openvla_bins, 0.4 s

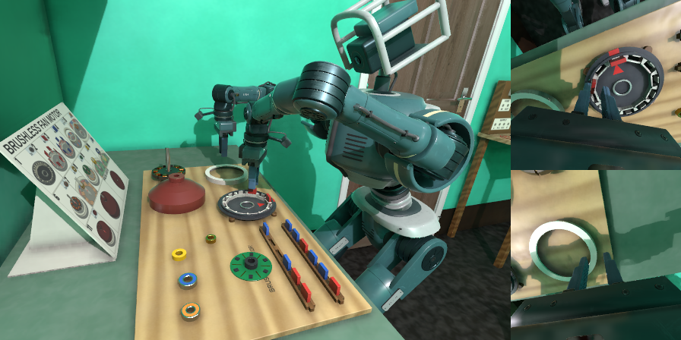R -118 -67 1082, -4 93 37, -30 -37 88, 28. L -6 38 877, -6 92 38, -25 35 -90, 20. Base. Camera 431, 5 -92 -38

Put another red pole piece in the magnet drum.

128 128 128 128 128 128 66 151 141 82 125 176 148 46 128 128 128
